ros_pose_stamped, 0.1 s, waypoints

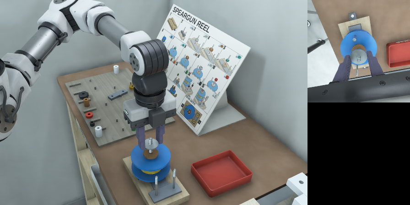R 535 -196 989, 0 -1 -100, 98 -21 0, 37. Base. Camera 191 -638 1503, 51 64 -58, 78 -62 0
pose: {position: {x: 0.5348, y: -0.1961, z: 0.9886}, orientation: {x: 0.777, y: 0.629, z: -0.003, w: 0.005}}
gripper: {position: 0.0367}
base: {forward: 0.0000, left: 0.0000, turn_left: 0.000}

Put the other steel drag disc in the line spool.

pose: {position: {x: 0.5353, y: -0.1965, z: 0.9636}, orientation: {x: 0.777, y: 0.630, z: -0.002, w: 0.001}}
gripper: {position: 0.0267}
base: {forward: 0.0000, left: 0.0003, turn_left: 0.000}
